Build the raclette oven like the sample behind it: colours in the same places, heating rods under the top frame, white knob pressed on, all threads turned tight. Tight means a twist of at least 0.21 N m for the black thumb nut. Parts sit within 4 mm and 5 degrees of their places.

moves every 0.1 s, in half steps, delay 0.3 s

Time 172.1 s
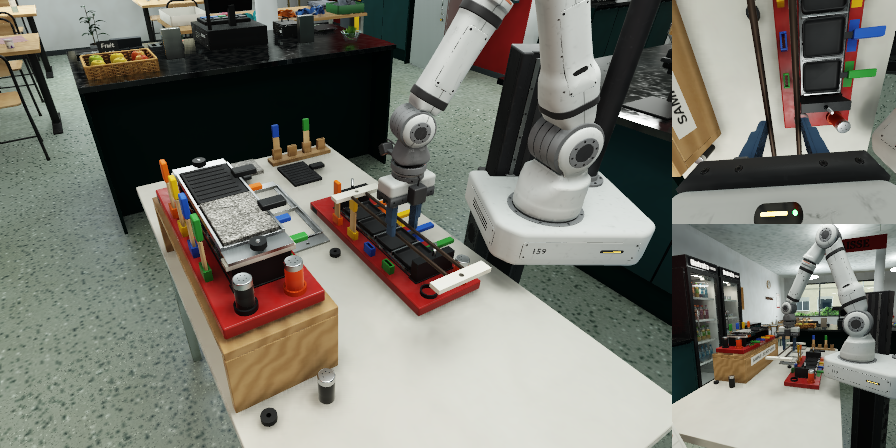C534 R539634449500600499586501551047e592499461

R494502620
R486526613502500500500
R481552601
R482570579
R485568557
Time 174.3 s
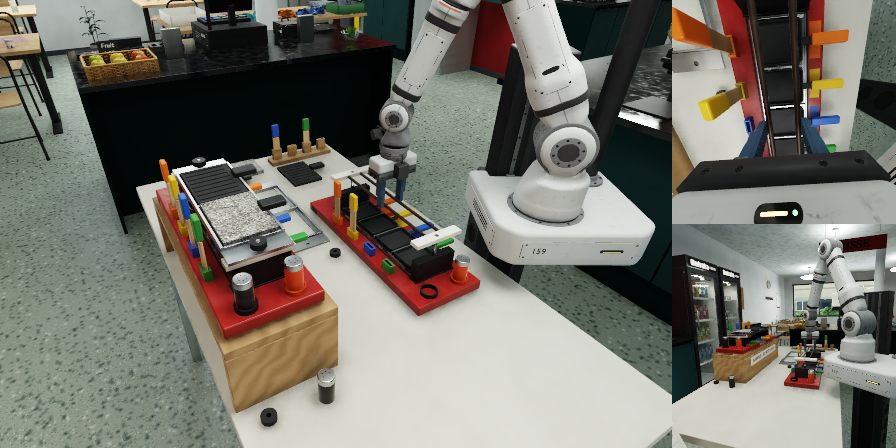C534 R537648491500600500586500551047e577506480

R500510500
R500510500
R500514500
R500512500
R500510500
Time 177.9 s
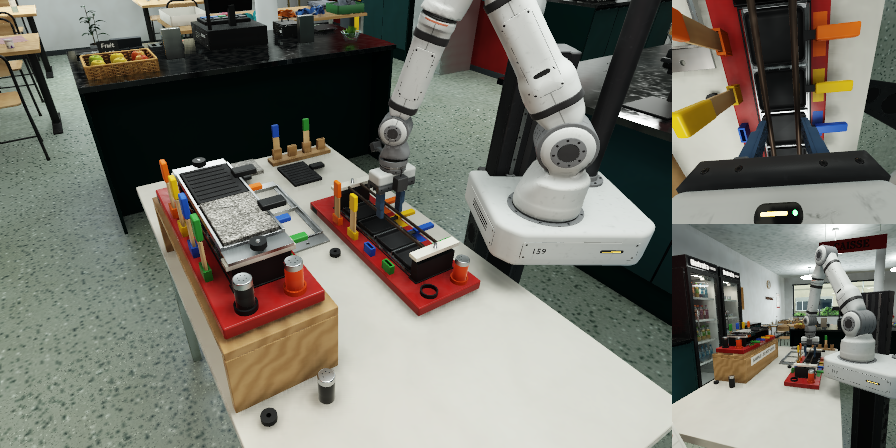C534 R537656491500600500586500551047e570510482

R500506500
R500510500
R500512500
R500510500
R500510500
R500508500
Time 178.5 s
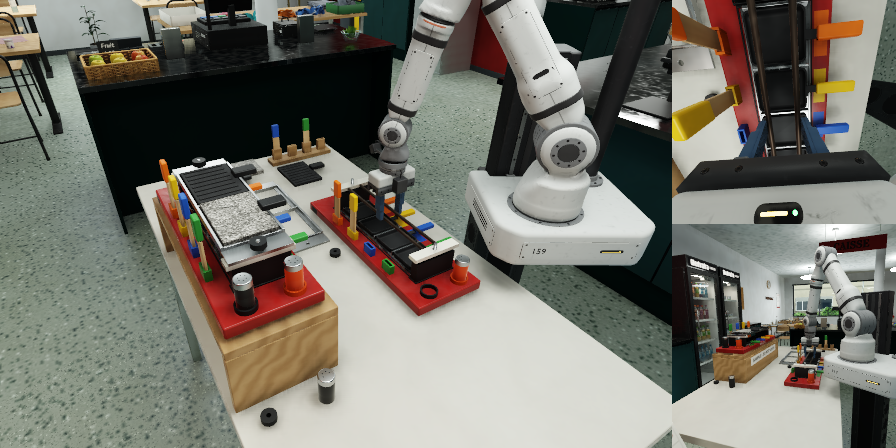C534 R537657491500600500586500551047e568512483

hold
R500498500
hold
hold
hold
hold
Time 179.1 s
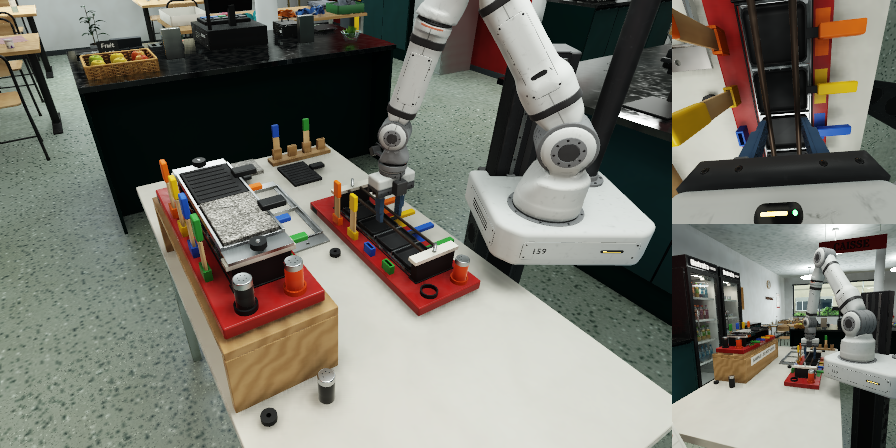C534 R537658491500600500586500551047e567512483

hold
R500500500500500500511
hold
hold
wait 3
R500486500
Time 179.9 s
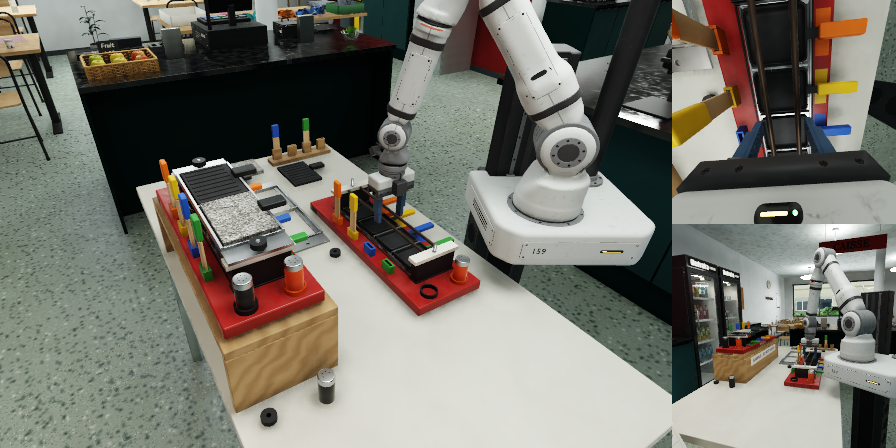C534 R537658491500600500586500551058e567512483

R498468502500502500467
R491436512500508500500
R477412527500516500500
R454418550500532500500
R435442569500548500500
R418460578500556500500
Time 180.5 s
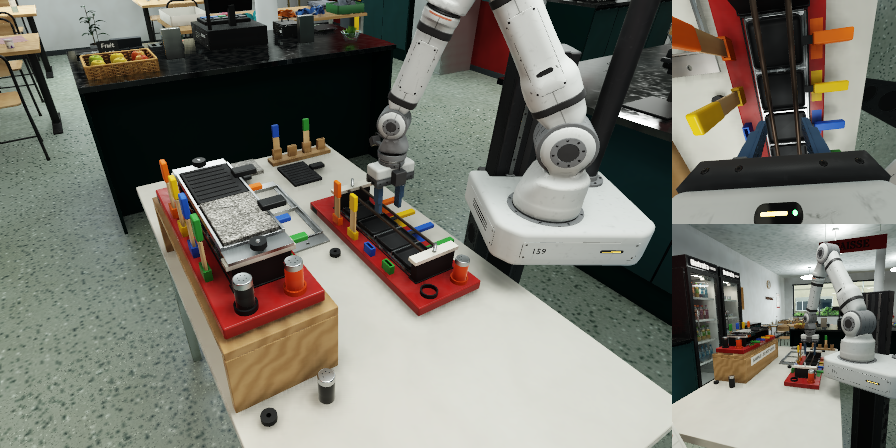C534 R534647494500600500589500546040e577506482

R412468578500560500500
R409486573502562500500
R405508567502562500500
R403534557500558500500
R404552549500556500500
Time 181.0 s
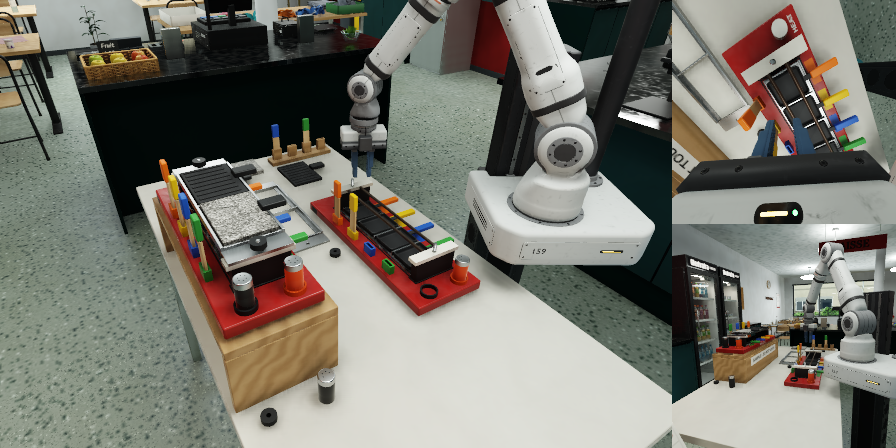C534 R515636512500600500600500499025e573510488

R406564541500554500500
R406566535502554500500
R403566529502554502500
R401564523502554502500
R399564519500552502500
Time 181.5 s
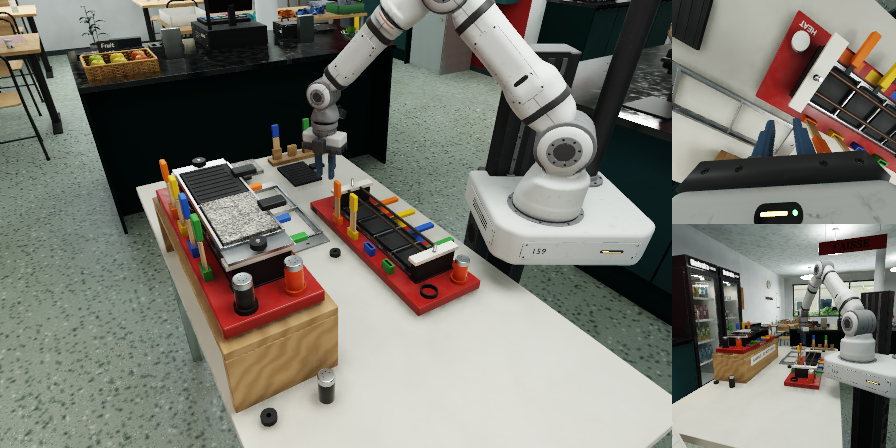C534 R490649524501600500587499451025e553528498

R401562513500550502500
R416552508500540502500
R436538503500530502500
R466520502500516502500
R488506499
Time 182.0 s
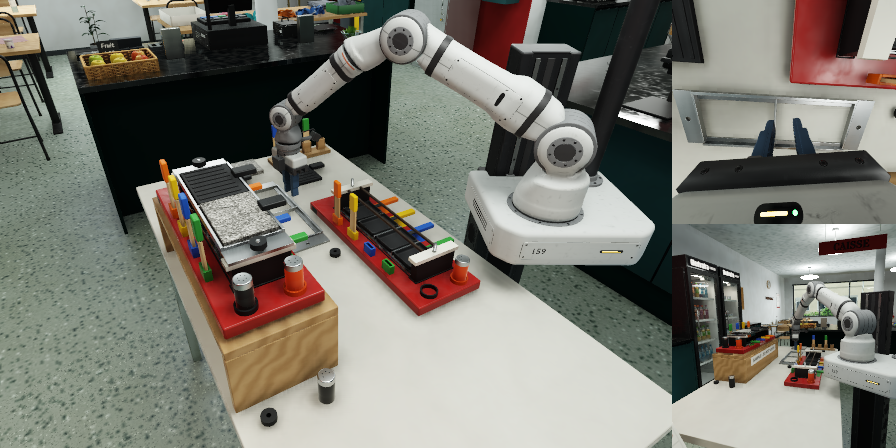C534 R465664529501600500558500418025e537554501

hold
hold
R500500500500500500500
hold
hold
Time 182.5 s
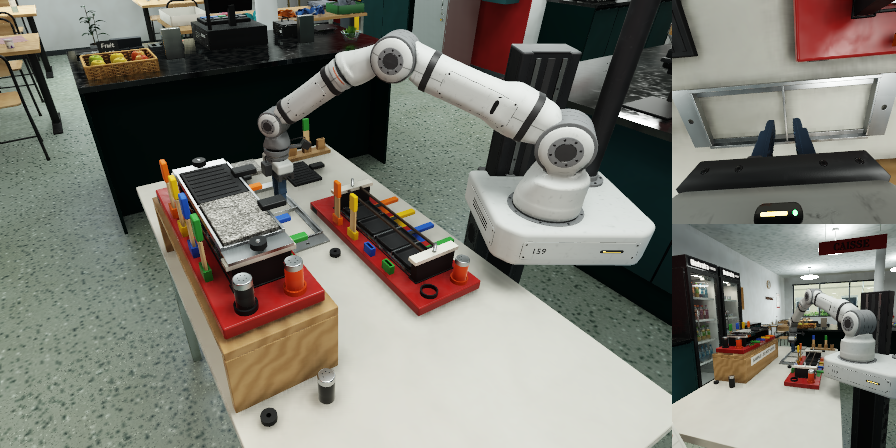C534 R461667529500600500552500414025e535559502

R498532496
R496562494500502500500
R496564494
R498540498
R500520500
R500514500
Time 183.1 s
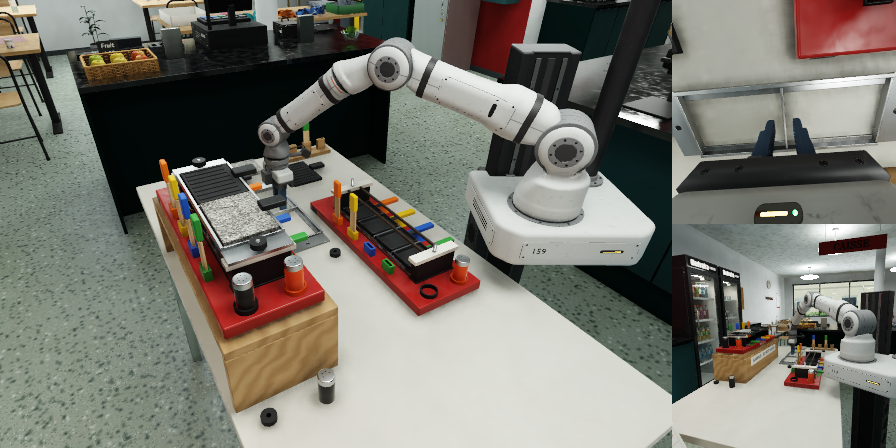C534 R460676529500600500551500414025e533565502

hold
hold
hold
R500500500500500500475
R500500500
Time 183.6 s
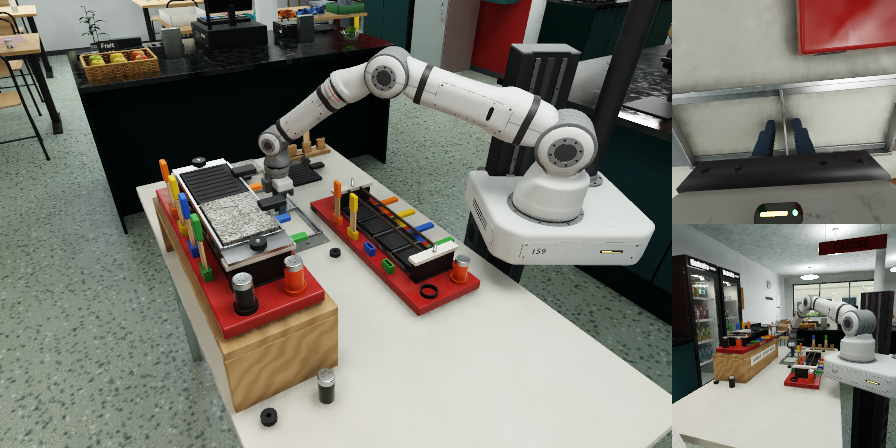C534 R460679529500600500551500414025e532568502

hold
hold
hold
hold
hold
hold
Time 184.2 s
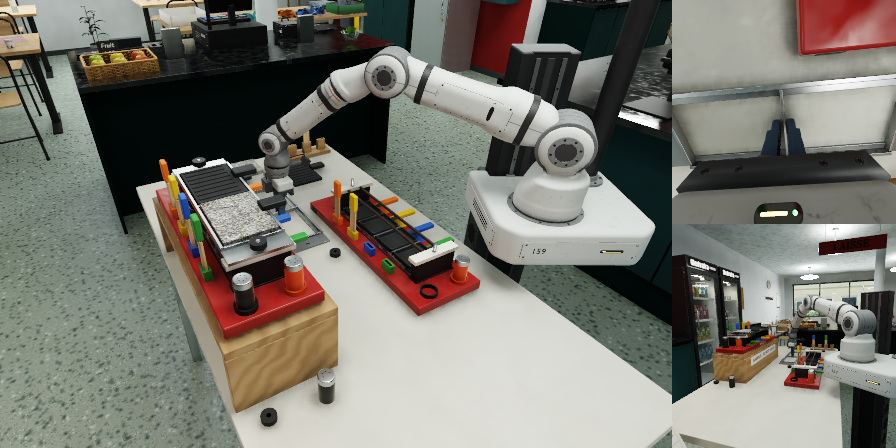C534 R460679528500600500551500414004e532568502

R500488500
R502472496
R511442473
R524418449
R535408428
R542412420
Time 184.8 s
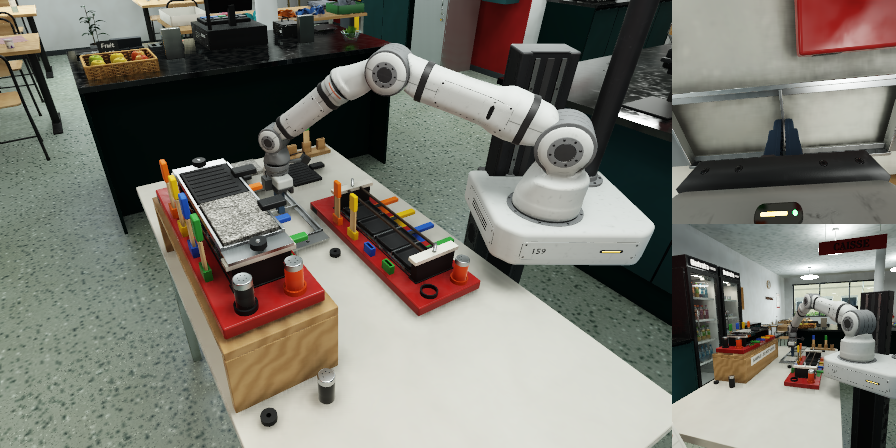C534 R461675527500600500551500414004e533563501

R546416420
R550416423
R554414427
R561414433
R569420437
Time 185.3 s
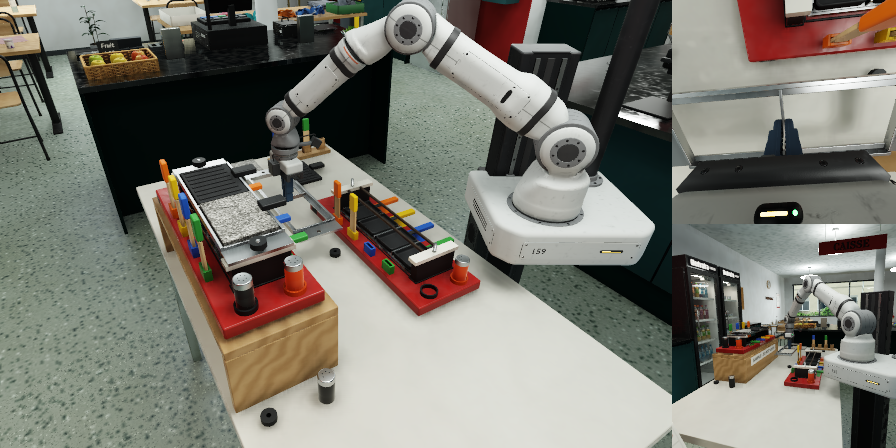C534 R472653508500600500551500414004e543537489

R577430440
R591448445
R604466455
R614478466
R619480480
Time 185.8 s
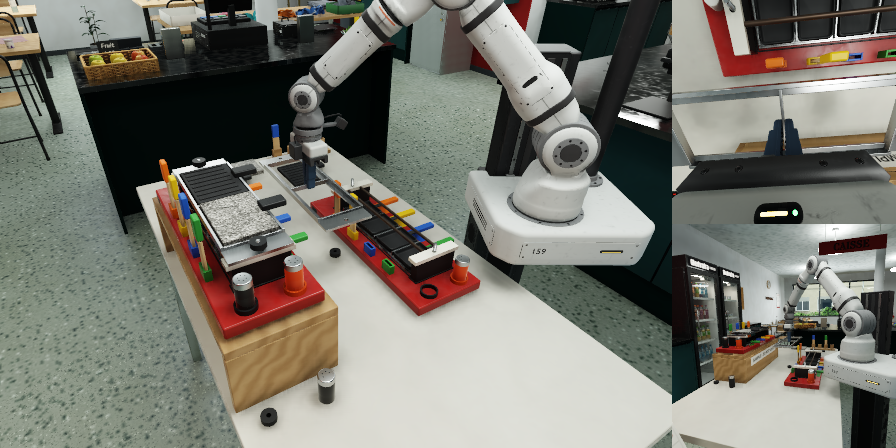C534 R490635492499600500551501414004e561516479

R620482492
R620484504
R619492514
R609508521500500500500
R575548516
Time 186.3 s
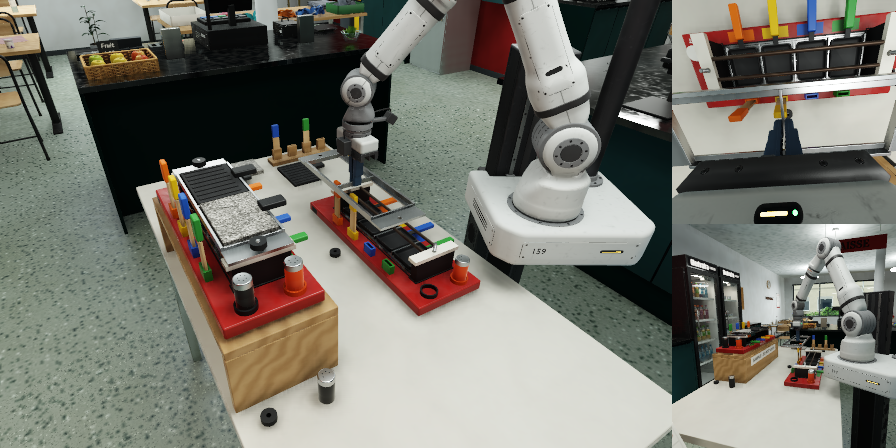C534 R520631488499600500551500414004e582503476

R536584508
R508578502
R500546502
R502514500
hold
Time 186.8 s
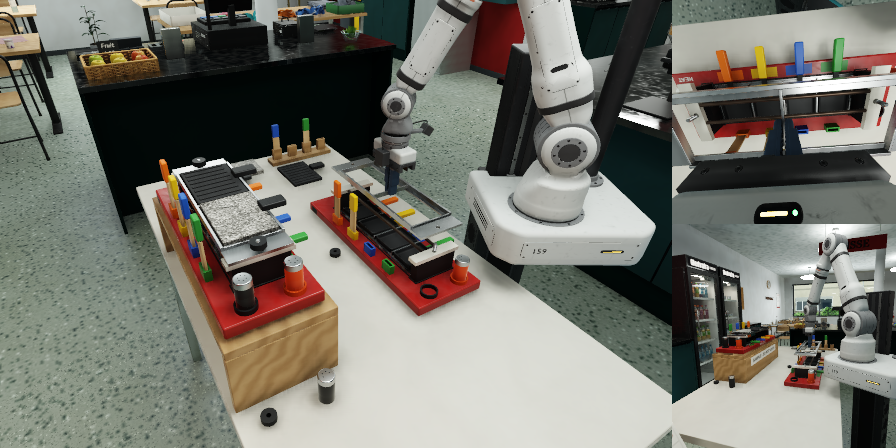C534 R537644491500600500551500414004e581504479

R498498500
hold
hold
hold
hold
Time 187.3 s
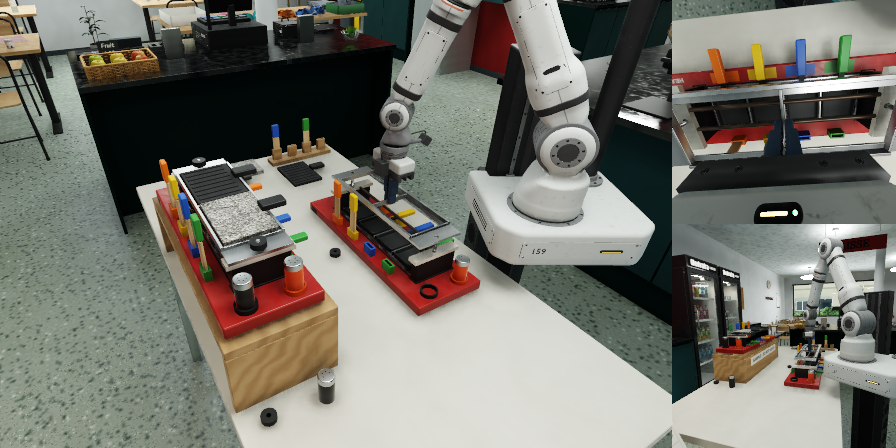C534 R537646491500600500551500414004e579505480

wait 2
R500500500
R500504500
R500508500
R500510500
R502510500
R502510500
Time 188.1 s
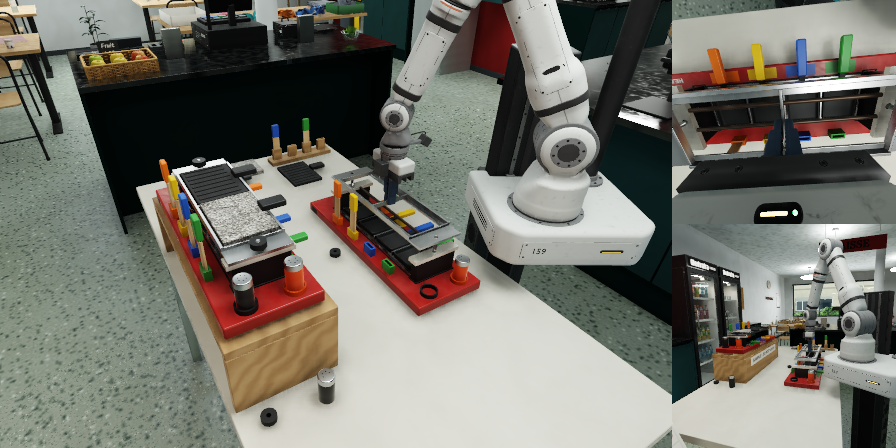C534 R537647491499600500551500414004e578506480

R500508500
R500508500
R500510500
R500510500
R500510500
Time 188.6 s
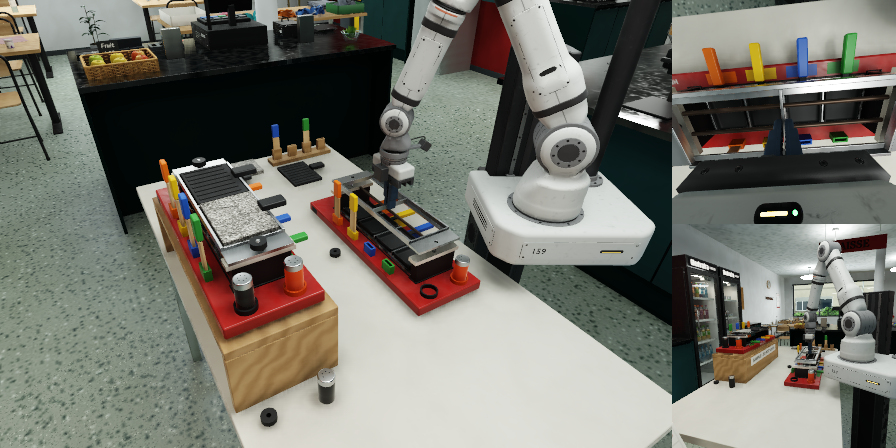C534 R537650491499600500551500414004e575507481

R500508500
R502508500
R500510500
R500510500
R500510500
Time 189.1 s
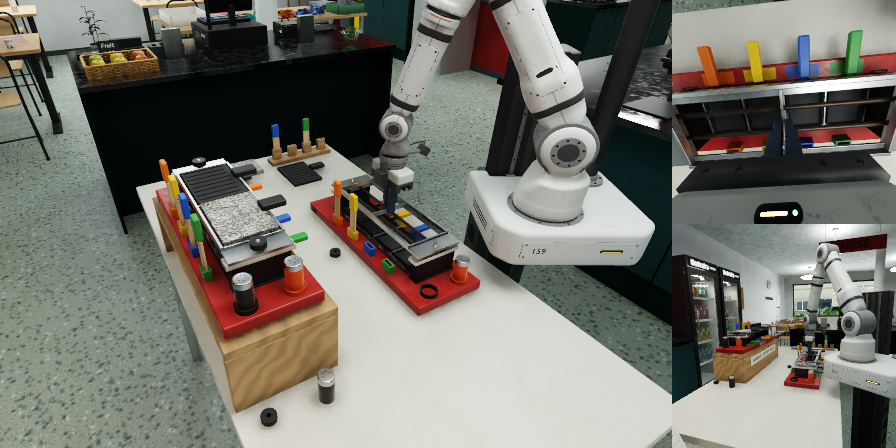C534 R537653491499600500551500414004e572509482

R500506498
hold
hold
R500498500
hold
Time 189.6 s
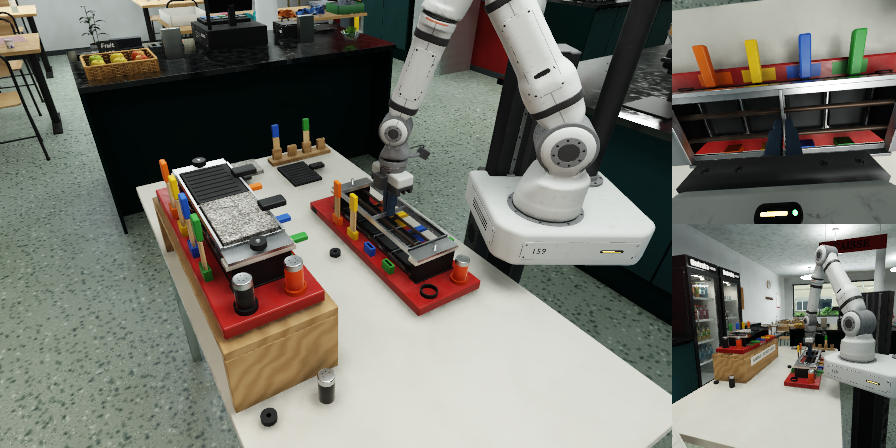C534 R537655491499600500551500414004e570510482

hold
hold
R500500500500500500511
hold
hold
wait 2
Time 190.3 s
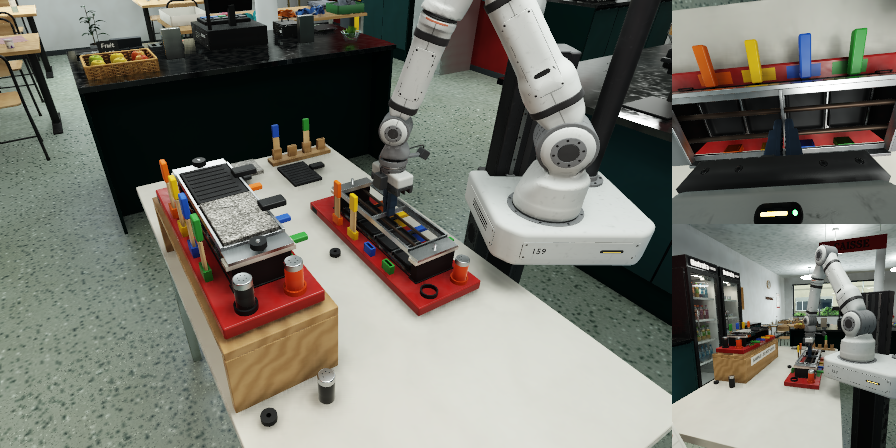C534 R537655491500600500551500414005e570510482

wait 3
R500488498
R502472498500500500535
R504436492
R505412478500502500500
R513430441498514502500
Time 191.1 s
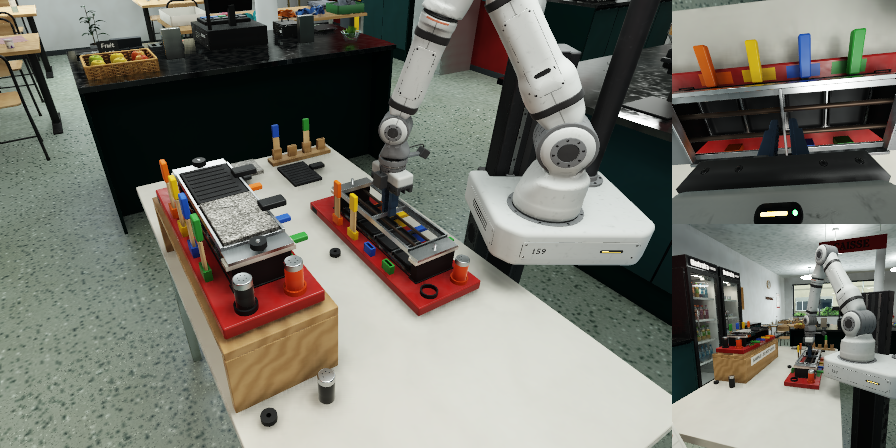C534 R537653491500600500551500414015e572509482

R519472405498526504500
R520502385496530506500
R518512381496530506500
R516516379496532506500
R510518377496534506500
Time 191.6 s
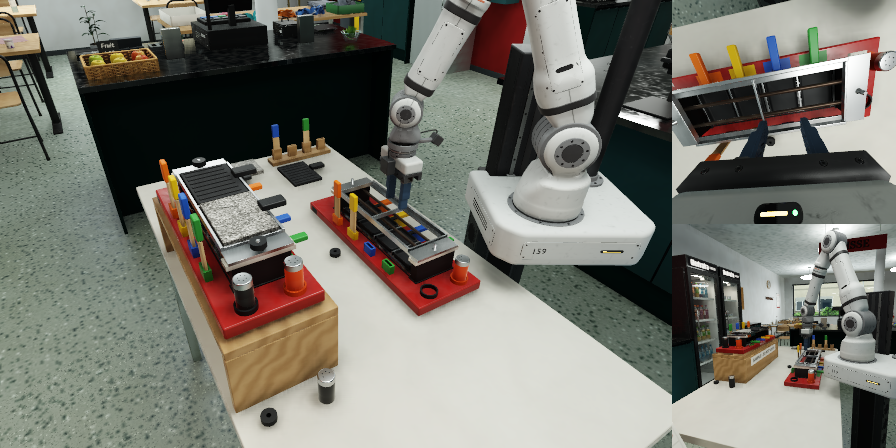C534 R540641474497600499538501408050e587501471

R502518378496534506500
R496518378498534508500
R488518378498536508500
R480518379498536508500
R472520381498536508500
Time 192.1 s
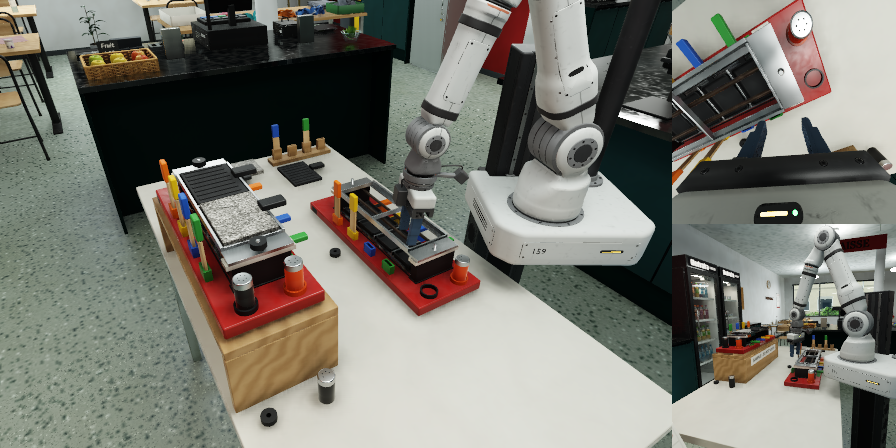C534 R542645444490600500510501401050e585502456

R466520384498538508500
R456520386498538508500
R449518390500538508500
R441518397502536508500
R435518403502536508500
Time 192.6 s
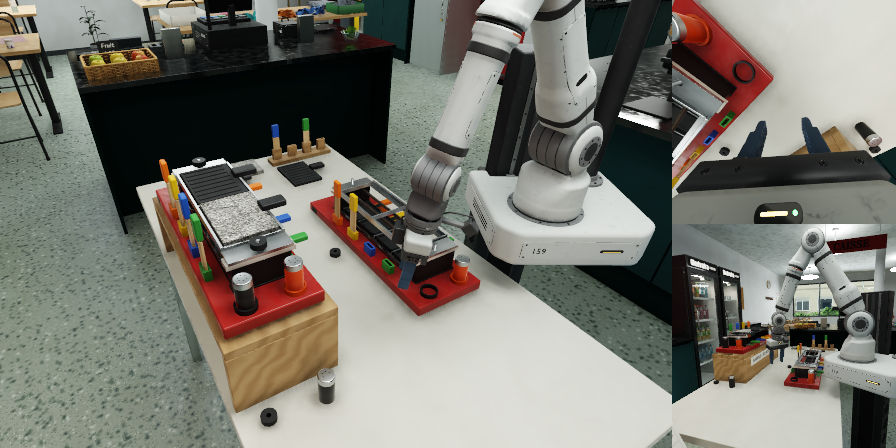C534 R535649415484599504477501403050e579509437

R427518407502536508500
R422516414502536508500
R416516418502536508500
R410516424502534508500
R406514431504532506500
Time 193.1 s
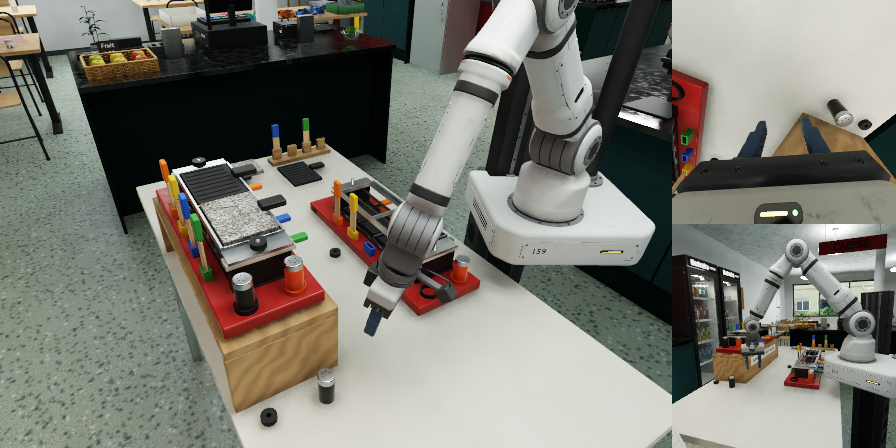C534 R517654390480597513447501415050e570523420

R403514435504532506500
R401518439504530506500
R399524443504530506500
R403532451504526506500
R410538458504524504500
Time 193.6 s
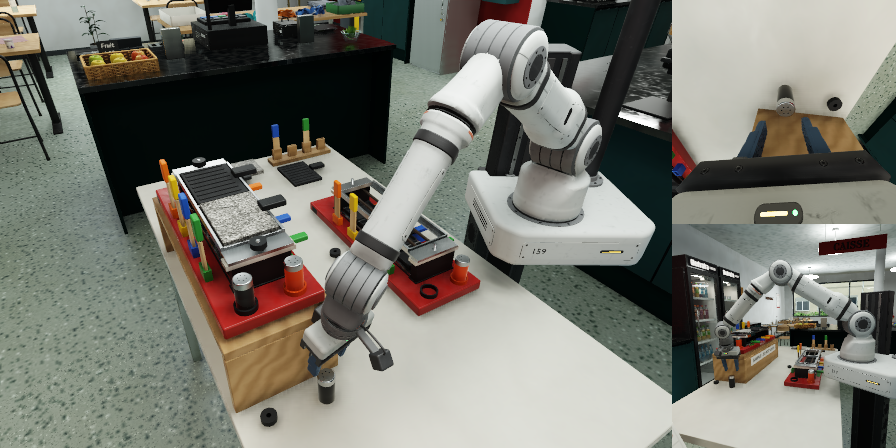C534 R493658372481595523425501434050e558545408

R433534471502518504500
R457524484500510504500
R480510493
hold
R498500500500500500500
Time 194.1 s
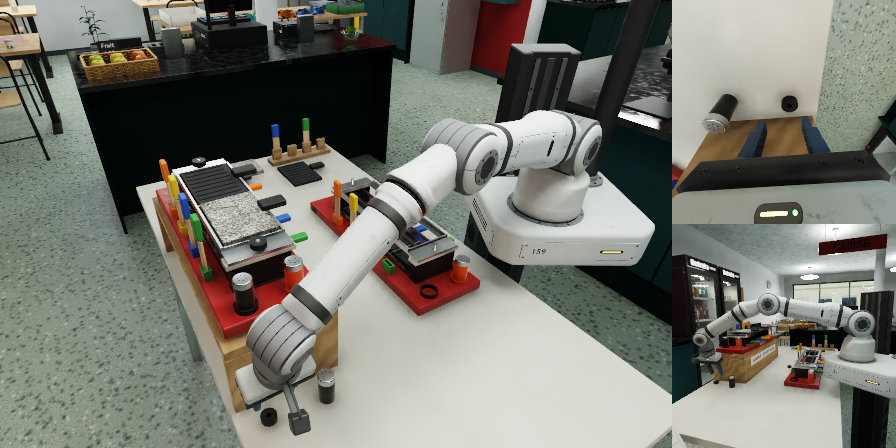C534 R474666362483594530413501450050e548575402

R500500500
hold
hold
hold
hold
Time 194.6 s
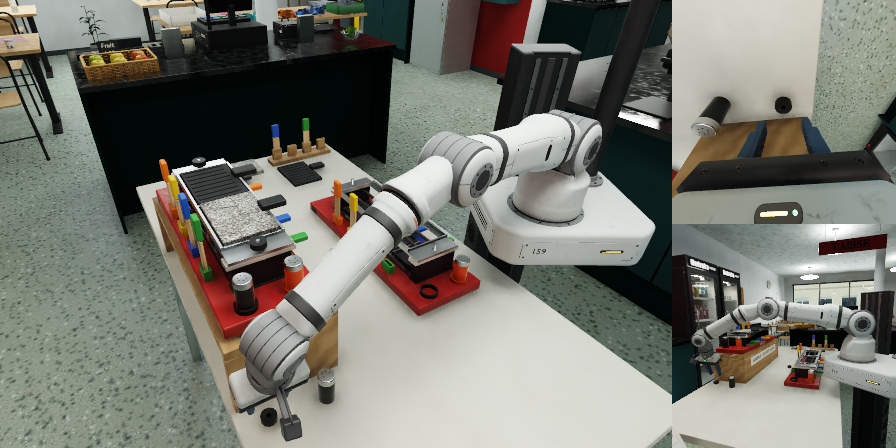C534 R474666362483594530413500450050e548577402

hold
R502528498
R504556496
R504560496
R500538498
R500518500
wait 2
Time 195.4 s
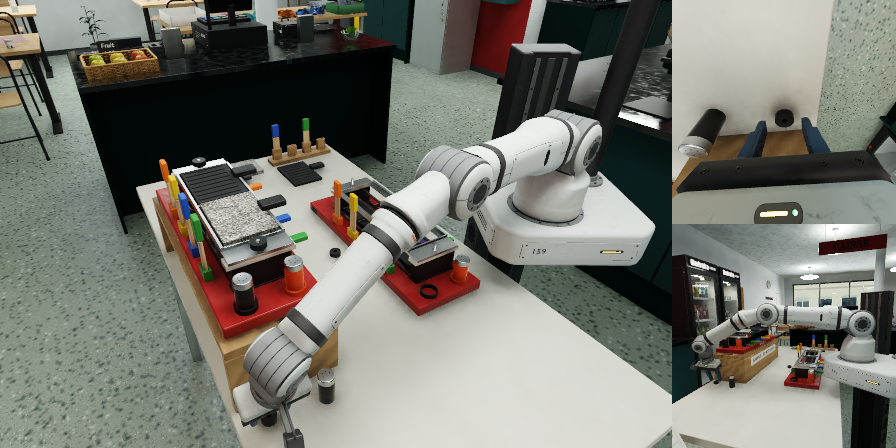C534 R474676361483594530413500450050e548585401

R500500500500500500460
R500498502500500500460
R500500502500500500460
R500500500500500500460
R500500500500500500467
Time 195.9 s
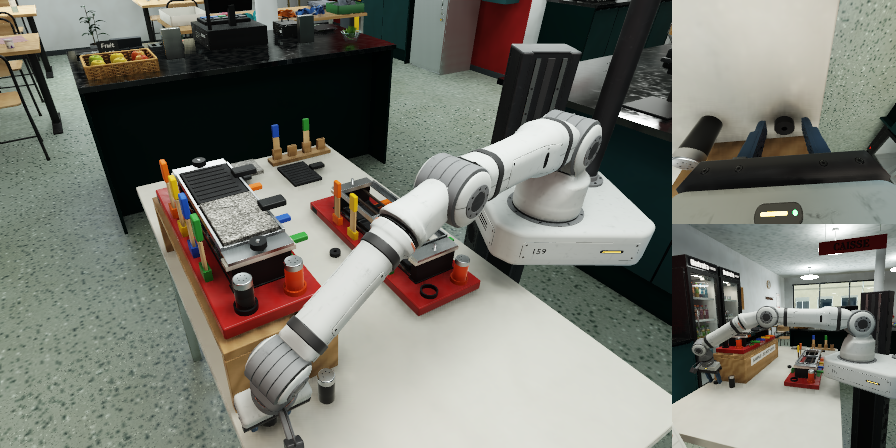C534 R474677361483594530413500450046e547586401

hold
hold
hold
R500488500
R500470500
R502432504500496500500
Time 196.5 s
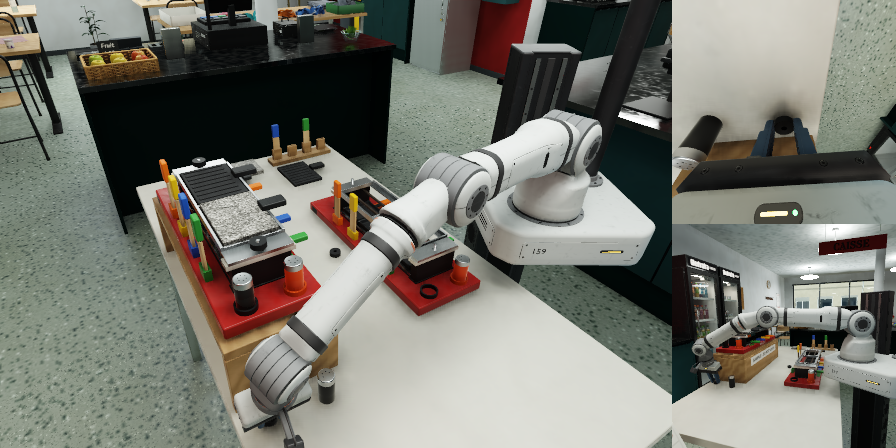C534 R474677361483594530413500450027e547586401

R506400508500492500500
R511380513500486500500
R515378517500482500500
R517380519500480500500
R517380519500480500500
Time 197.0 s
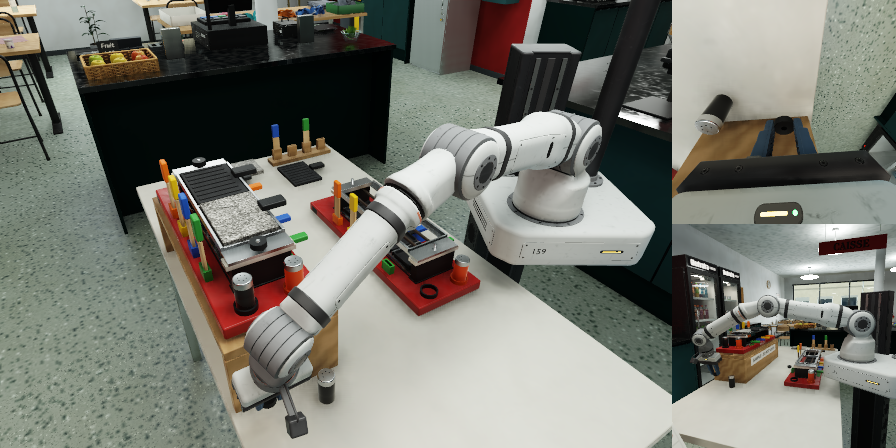C534 R475659362481594529416500445027e550568403

R515382519500480498500
R517384521500480498500
R523398529502470500500
R534414538502458500500
R544436550500446500500
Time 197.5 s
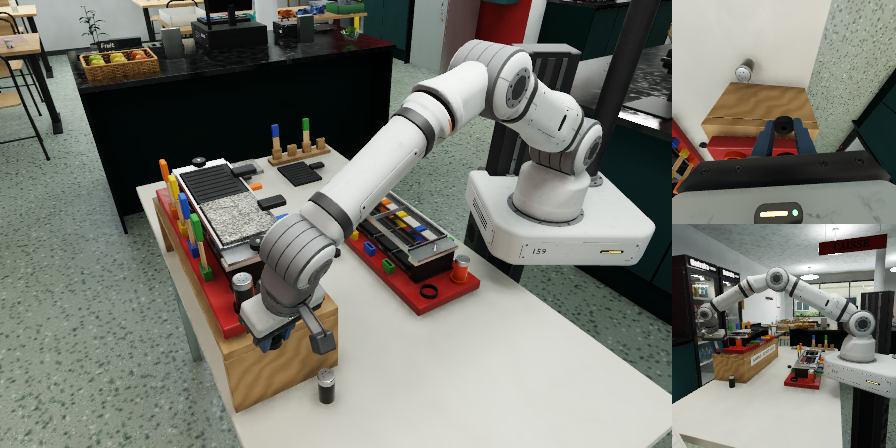C534 R479629367476594524428500431027e558541411

R551452558500436500500
R555464561500432500500
R557472561500432500500
R557488559502432498500
R557502559502432498500
